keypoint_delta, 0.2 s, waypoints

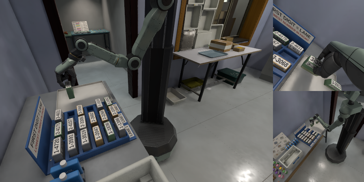R -430 404 711, -3 100 -2, -90 -3 -44, 16, tips 19 32 148, 20 79 150, 8 54 76, -13 52 68. Base. Camera 587, 0 54 84, 100 1 0

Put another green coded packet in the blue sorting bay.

R529500404484500493513501507t501515496i502485496m500499501r500500500 B500500501
